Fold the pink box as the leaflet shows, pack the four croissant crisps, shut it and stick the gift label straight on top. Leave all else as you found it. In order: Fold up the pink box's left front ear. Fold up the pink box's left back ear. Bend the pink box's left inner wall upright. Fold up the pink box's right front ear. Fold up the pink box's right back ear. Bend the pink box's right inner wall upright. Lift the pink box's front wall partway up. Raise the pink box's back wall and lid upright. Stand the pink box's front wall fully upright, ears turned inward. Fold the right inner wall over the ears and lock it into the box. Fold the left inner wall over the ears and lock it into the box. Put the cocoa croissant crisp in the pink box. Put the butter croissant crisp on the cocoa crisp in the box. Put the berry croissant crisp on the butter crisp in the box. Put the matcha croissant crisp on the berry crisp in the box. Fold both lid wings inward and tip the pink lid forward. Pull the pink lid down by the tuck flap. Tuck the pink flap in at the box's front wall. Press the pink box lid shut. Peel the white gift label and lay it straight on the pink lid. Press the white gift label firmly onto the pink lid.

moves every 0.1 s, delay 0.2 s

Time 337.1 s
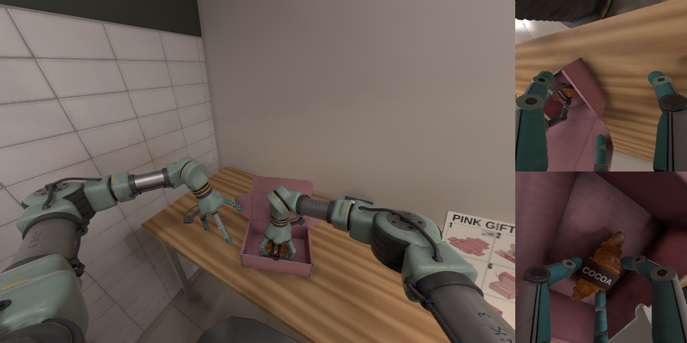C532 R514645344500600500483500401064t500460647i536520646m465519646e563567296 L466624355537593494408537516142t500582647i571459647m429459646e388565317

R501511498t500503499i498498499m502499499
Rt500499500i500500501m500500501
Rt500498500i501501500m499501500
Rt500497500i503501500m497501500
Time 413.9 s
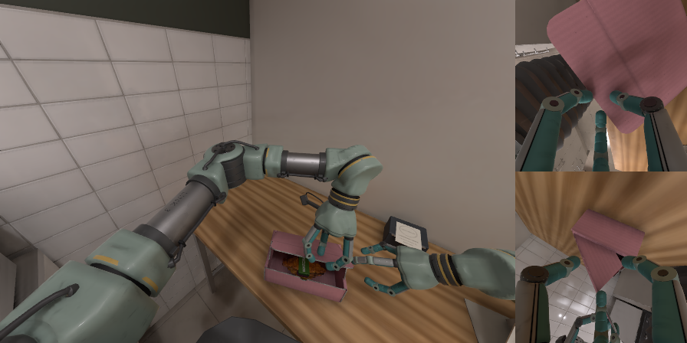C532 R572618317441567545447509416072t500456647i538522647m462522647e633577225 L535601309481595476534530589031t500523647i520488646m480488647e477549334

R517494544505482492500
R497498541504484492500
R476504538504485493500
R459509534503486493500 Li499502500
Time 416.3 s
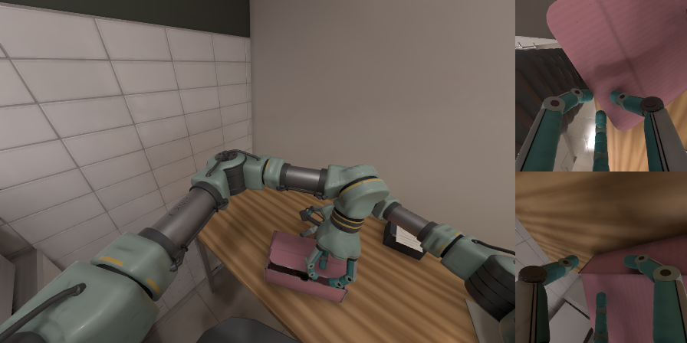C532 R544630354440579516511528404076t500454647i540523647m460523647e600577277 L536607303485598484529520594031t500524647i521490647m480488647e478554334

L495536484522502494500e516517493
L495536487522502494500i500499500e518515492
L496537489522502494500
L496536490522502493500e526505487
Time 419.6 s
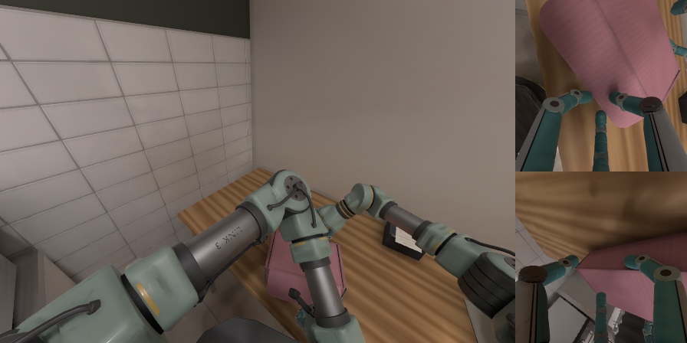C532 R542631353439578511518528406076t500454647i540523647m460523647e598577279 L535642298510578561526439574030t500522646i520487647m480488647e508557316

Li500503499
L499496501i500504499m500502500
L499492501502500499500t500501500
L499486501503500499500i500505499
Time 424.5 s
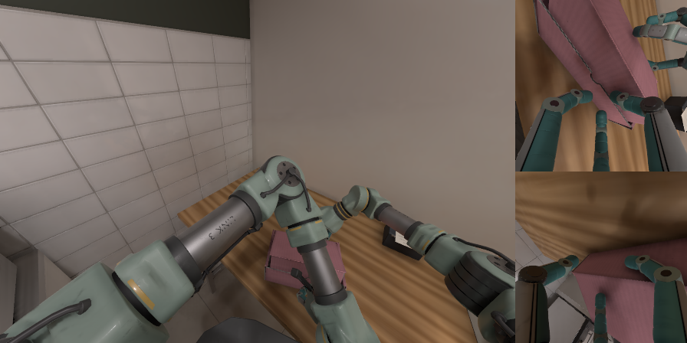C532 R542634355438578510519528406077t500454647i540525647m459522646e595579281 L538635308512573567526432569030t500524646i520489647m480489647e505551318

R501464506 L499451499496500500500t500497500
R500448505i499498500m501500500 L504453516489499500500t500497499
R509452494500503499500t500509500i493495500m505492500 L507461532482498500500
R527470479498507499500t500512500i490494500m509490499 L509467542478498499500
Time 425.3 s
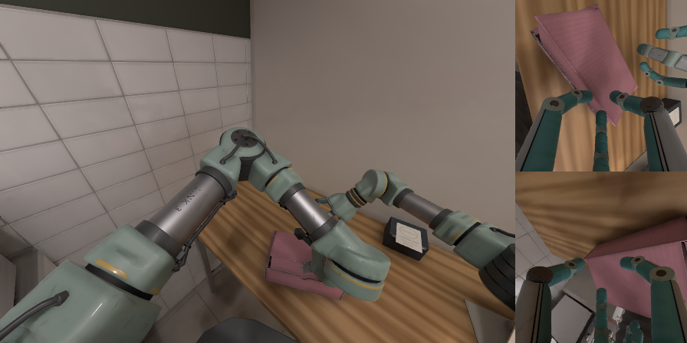C532 R550618351440579513513526404055t500465647i533519647m471518647e605570275 L541615317511587549524450583030t500523647i520489647m480489647e485539329

R557501454494514500500i495497500 L499526498
R556501455494514500500t500505498i496498498m506496498 L497527492
R555502456494514500500t500511496i488493495m513492494 L496528491
R555502456494514500500t500501500i499499500m500500499 L496529492m500499500
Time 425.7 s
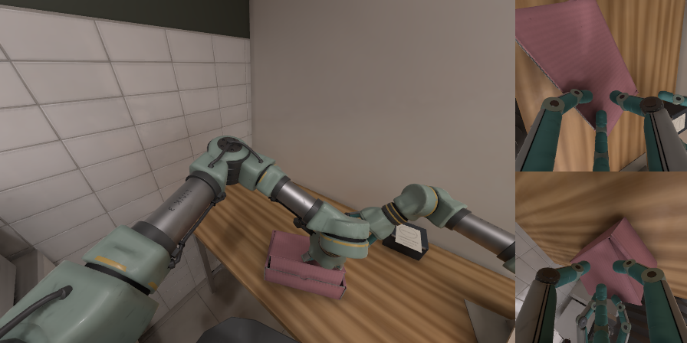C532 R569619337442580518497520402038t500474647i524514647m477513647e621570257 L542621323511591541524458587030t500523647i520489647m480489647e478546333

R556501457494514500500t500497501m496502501 L497524495
R556501456495514500500m493504503 L498516497m500498500
R546500463496511500500 L499508499i500498500m499497500
R527500476497507500500
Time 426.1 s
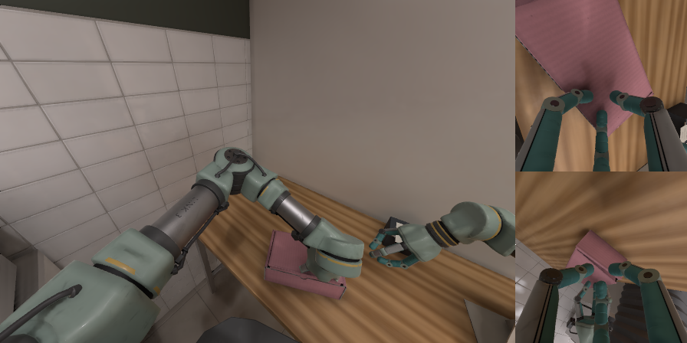C532 R588620322446581522481514403028t500478646i519511646m482511645e631569239 L541630321511590541524457587029t500523647i520490646m480490646e480553333

L499493499i500498501
L498478500m499497501
L492471509497499498500t500502500i502497501m497497501
L482475523492497493500i502499500m498499500
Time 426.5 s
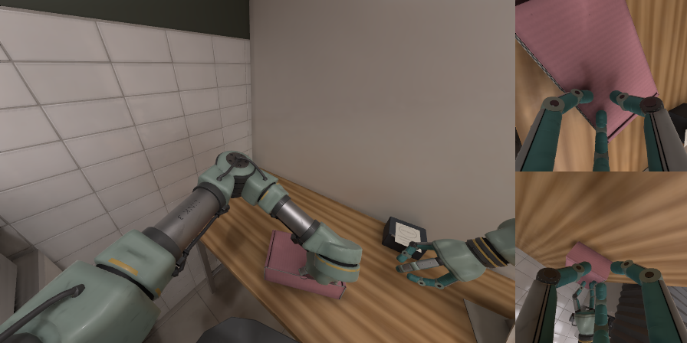C532 R600621313448582525471510405034t500475646i522512646m479512647e634568228 L541632321511590541524457587030t500523647i520489646m481489646e480554334

L472485537487494489500m499500500
L465492545484493487500m500501500
L463493547483492486500m500501500
L463494547483493486500
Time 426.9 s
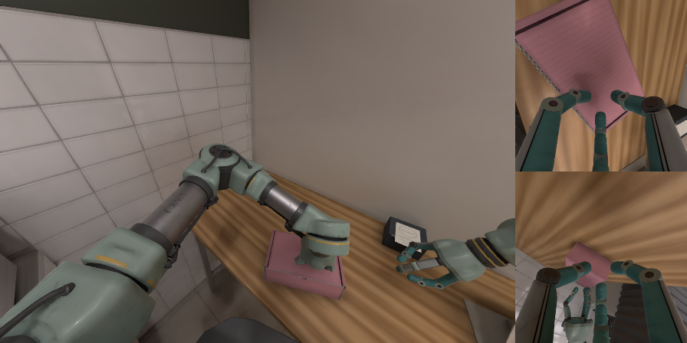C532 R600621313448582525470510405034t500475646i522512646m479512647e634568228 L537625327515592535519463591035t500525647i522487647m478487647e467552337

L464494547484492486500
L465494547484493486500
L471495539487494488500
L481496524492496492500
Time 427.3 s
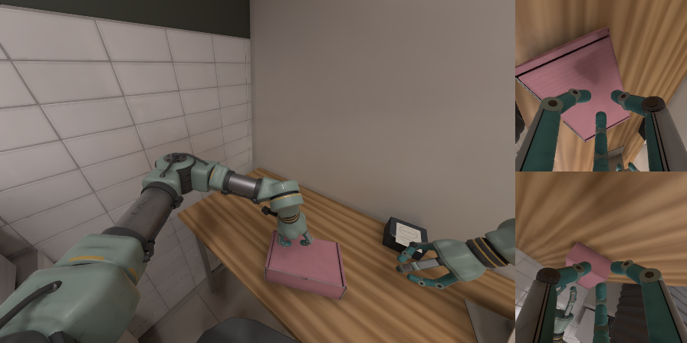C532 R600621313448582524471510405034t500475646i522512646m479512647e635568227 L526623342528594518506480598035t500525647i522487647m478487647e441559339

hold
hold
hold
hold
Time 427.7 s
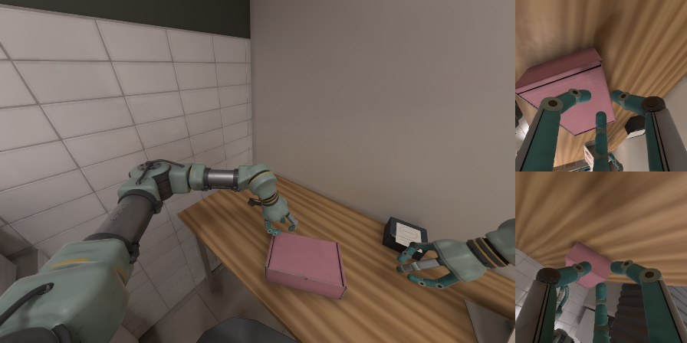C532 R600621313448582524471510405034t500475646i522512646m479512647e635568227 L519622352537593508499491600035t500525647i522487647m478487647e428563338

hold
hold
hold
R498498500
hold
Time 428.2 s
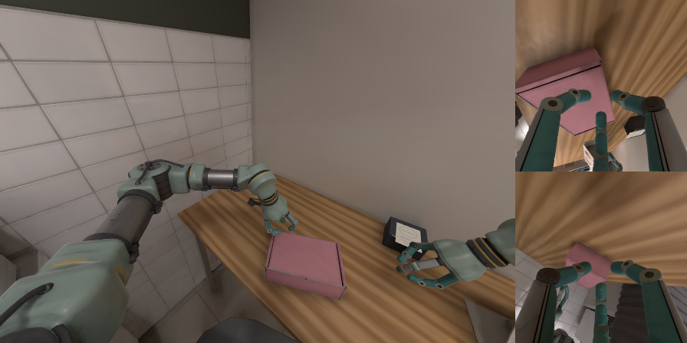C532 R600621313448582524471510405034t500475646i522512646m479512647e635568227 L519622352537593509499491600035t500525647i522487647m478487647e427563338

hold
R499498499
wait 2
R499496499 L499497499e503494501
R499491499e499492504 L499491499e502490501
R499482499e499483504 L499482500e502482501
R499472499e499473504 L499473499e502475500
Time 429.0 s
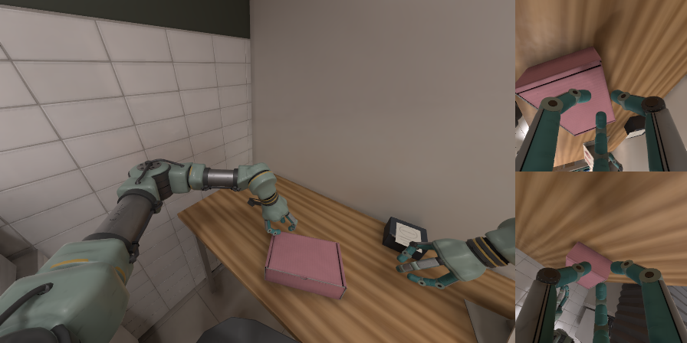C532 R600620313448582524471510405034t500475646i522512646m479512647e635568228 L519622352537593509499491600035t500525647i522487647m478487647e428563338

R499465499e499469504 L498466499e502469501
R499463499e499468504 L498464499e502467501
R499464499e499468504 L499464499e502468501
R499467499e499470504 L499467499e503470501
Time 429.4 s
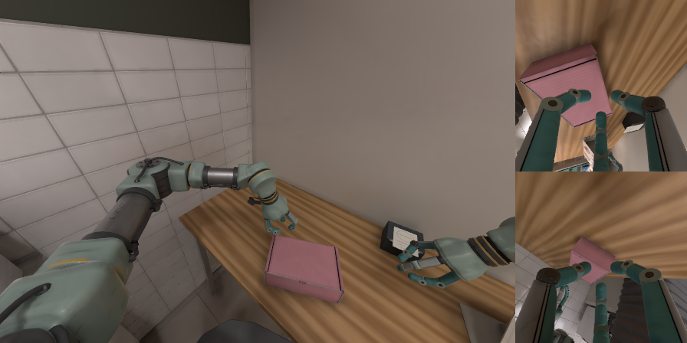C532 R600619313448582524471510405034t500475646i522512646m479512647e635568227 L519621352537593509499491600035t500525647i522487647m478487647e427562338

R499470499e499471504 L499469499e503472501
R499473499e499474504 L499473499e503475500
R499479499e499477504 L499479499e503478500
R498487499 L499488499
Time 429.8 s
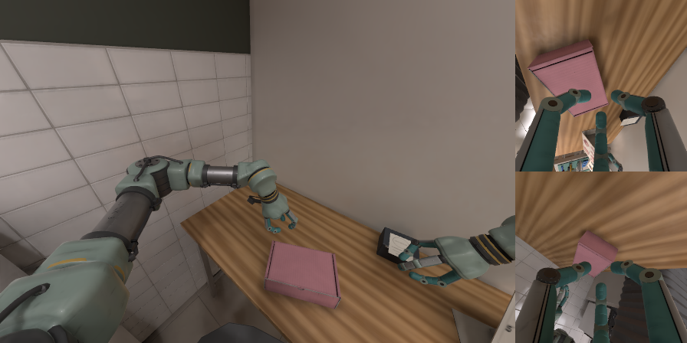C532 R600618313448582524471510405034t500475646i522512646m479512647e635568227 L519619352537593509499491600035t500525647i522487647m478487647e427561338

R498495499
hold
hold
hold
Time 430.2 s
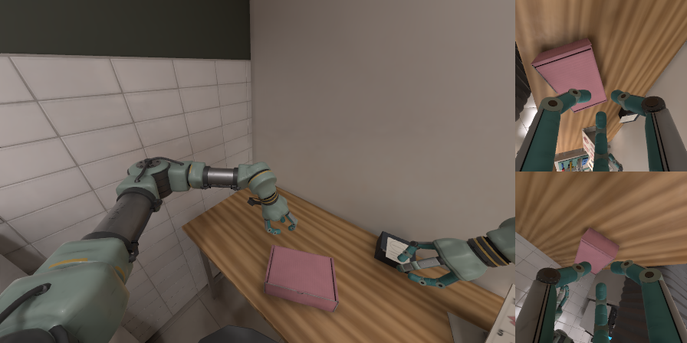C532 R600620313448582525471510405034t500475646i522512646m479512647e635567228 L519621352537593509499491600035t500525647i522487647m478487647e428561338

hold
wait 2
R498498501501499500500
R496499503503498500500
R494500506506496500500
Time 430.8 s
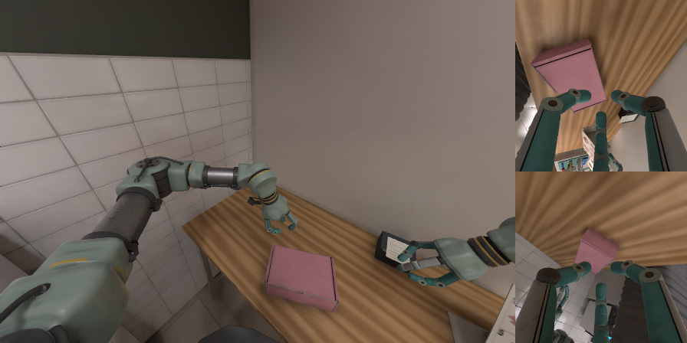C532 R600619313448582524471510405034t500475646i522512646m479512647e635567227 L519621352537593509499491600035t500525647i522487647m478487647e427561338

R491501508510495500500e498504505
R489500511513493501500e498504505
R487500514516493501500e498504505
R486501517518492501500e498506504
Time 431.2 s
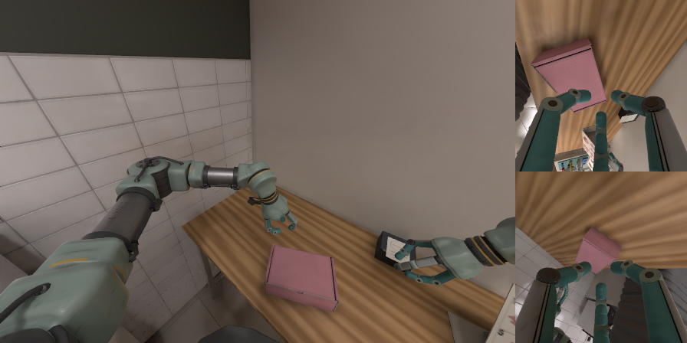C532 R599620314447580527474515405034t500475646i522512646m479512647e634568228 L519621352537593509499491600035t500525647i522487647m478487647e427561338

R484501519521492500500e498508504
R483499521524491500500e498509504
R483499523526492499500e498509503
R484497525528493498500e497511504
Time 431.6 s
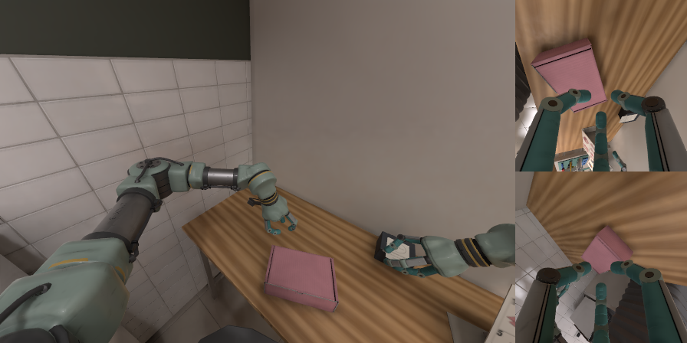C532 R595621320444575536481531407034t500475646i522512646m479512647e634570228 L519622352537593509499491600035t500525647i522487647m478487647e428561338

R486497526529496497500e497511504
R489496526530498496500e497512503
R492497525531500494500e497513502
R496496525531502492500e496515503
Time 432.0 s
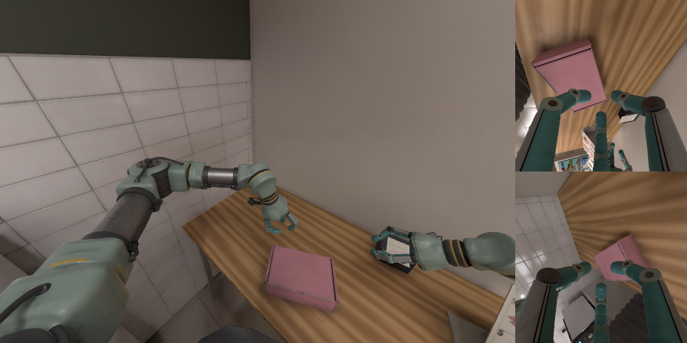C532 R589620329441560553491561421034t500475646i522512646m479512647e634573229 L519621352537593509499491600035t500525647i522487647m478487647e428561338

R500497524530505489500e496514503
R505498523528508487500e496514503
R509501520526511485500e496514503
R514503517524513483500
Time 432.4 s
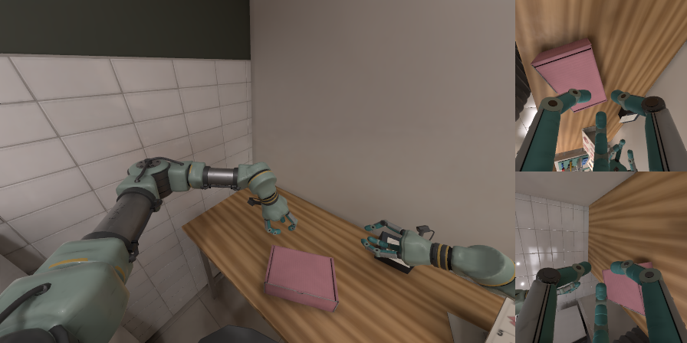C532 R588619339446543572497585447034t500475646i522512646m479512647e633577229 L519621352537593509499491600035t500525647i522487647m478487647e428561338

R519507514521515481500e495516502
R523510510517517479500e495516501
R526513505513518477500e495515501
R528516500509519476500e495515501
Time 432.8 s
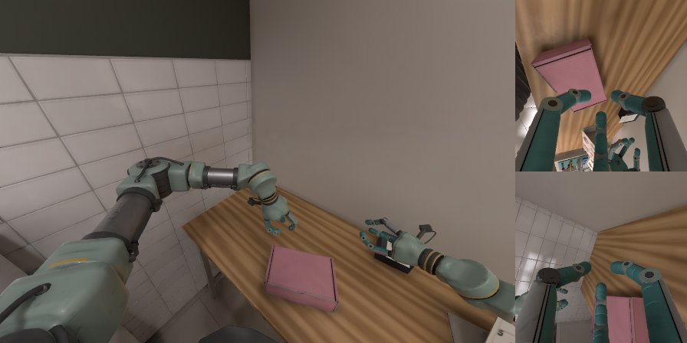C532 R593620346464529589509596473034t500475646i522512646m479512647e632581229 L519621352537593509499491600035t500525647i522487647m478487647e428561338

R529519496506519475500e495514501
R529520492503518474500e495514501
R528521488500517474500e496511501
R527522485496516475500e496511501
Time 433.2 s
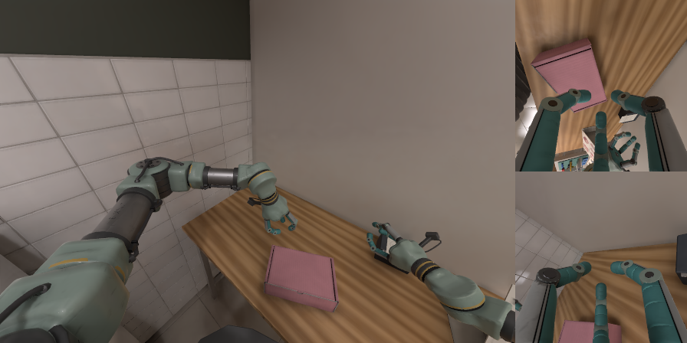C532 R602625347487524596527594481034t500475646i522512646m479512647e631585228 L519621352537593509499491600035t500525647i522487647m478487647e428561338

R525521483494515476500e496510501
R523520481493514478500e496510501
R520519481492512479500e496509501
R517517481492510481500e496509501
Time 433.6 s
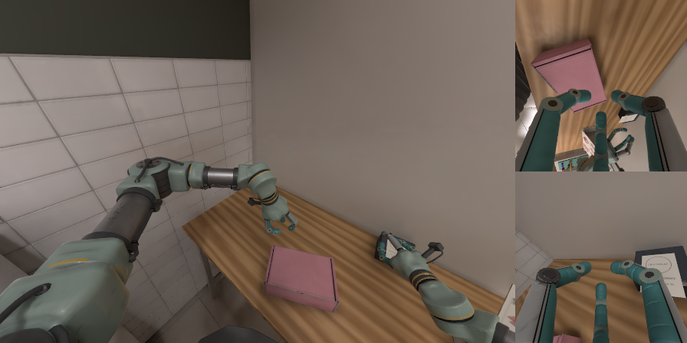C532 R613633343516525596551581470034t500475646i522512646m479512647e629589227 L519621352537593509499491600035t500525647i522487647m478487647e428561338

R514515482492509483500
R512512484492507486500
R509510486493506489500
R507506490495504492500
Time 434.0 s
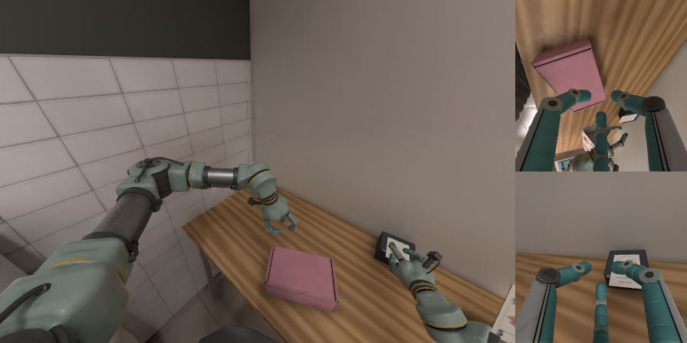C532 R620640337533528590563564456034t500475646i522512646m479512647e629592227 L519621352537593509499491600035t500525647i522487647m478487647e428561338

R503503493497503495500
R501501496498502497500
hold
hold
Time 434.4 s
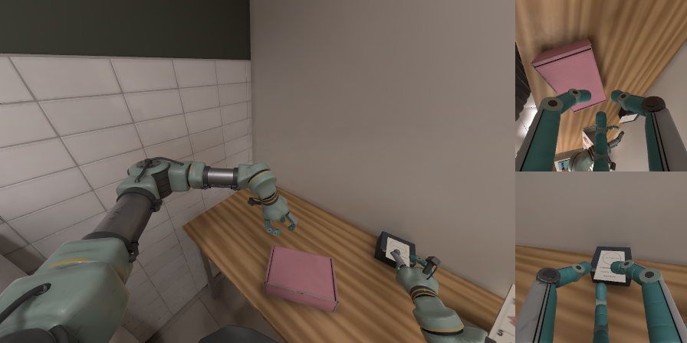C532 R623643333541530586567554449034t500475646i522512646m479512647e628593227 L519621352537593509499491600035t500525647i522487647m478487647e428561338

hold
R503514502
R508530505501499500500
R513543510
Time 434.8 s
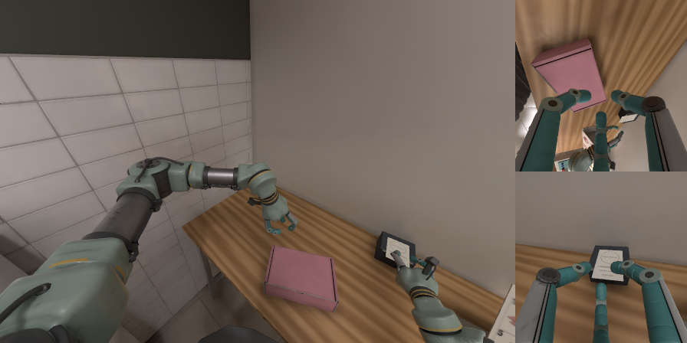C532 R624644332543531585567552447034t500475646i522512646m479512647e628593227 L519621352537593509499491600035t500525647i522487647m478487647e428561338

R515541515
R514528517
R512513515
R511502514
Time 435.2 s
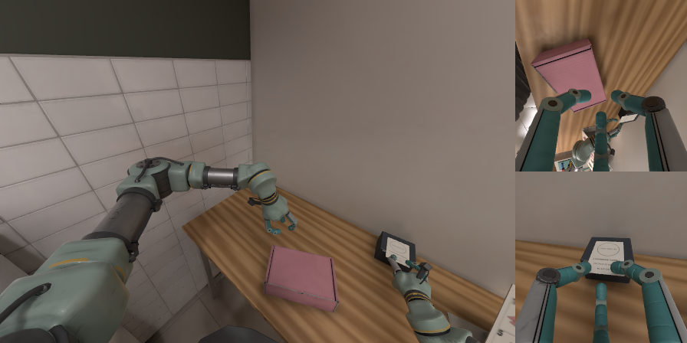C532 R628657336542530586568553448034t500475646i522512646m479512647e624599230 L519621352537593509499491600035t500525647i522487647m478487647e428561338

R509498512
R506498508
hold
hold
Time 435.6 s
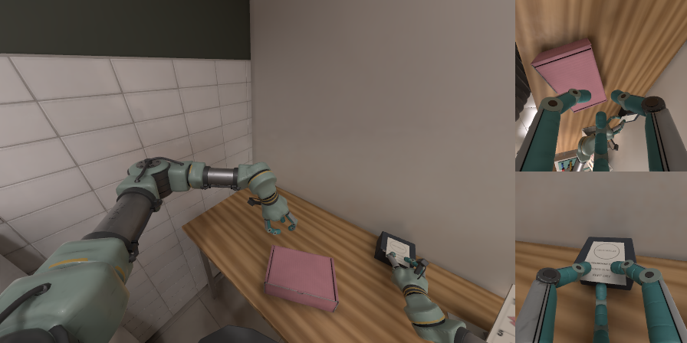C532 R632659341542530586568552448034t500475646i522512646m479512647e622600234 L519621352537593509499491600035t500525647i522487647m478487647e428561338

R500498500t500503500i497498500m504498500
Rt500504500i496498500
Rt500504500i496498500m504497500
Rt500504500i496498500m504497500
Rt500504500i496498500m504497500
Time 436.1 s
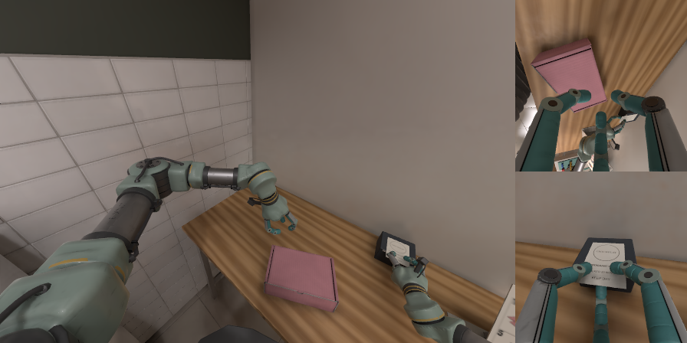C532 R632659342542530586568552448029t500477646i520511647m481511647e622600235 L519621352537593509499491600035t500525647i522487647m478487647e428561338

Rt500504500i496498500m505498500
Rt500504500i496498500m505498500
Rt500504500i496497500m505498500
Rt500504500i496497500m505497500
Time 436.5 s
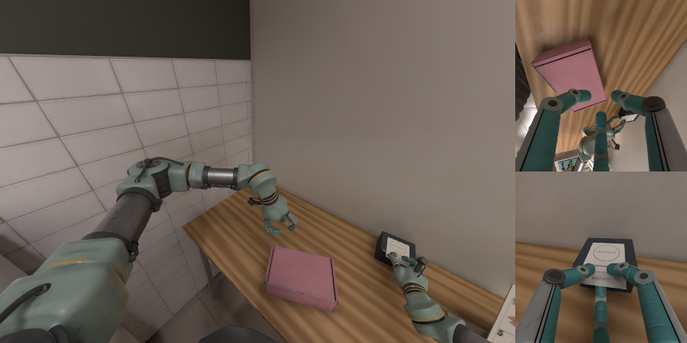C532 R632659342542530586568552448019t500482646i515509647m485508647e622600235 L519621352537593509499491600035t500525647i522487647m478487647e428561338

Rt500504501i496497500m505497500
Rt500504501i495498500m505497500
Rt500505500i495498500m505497500
Rt500506500i495497500m505497500
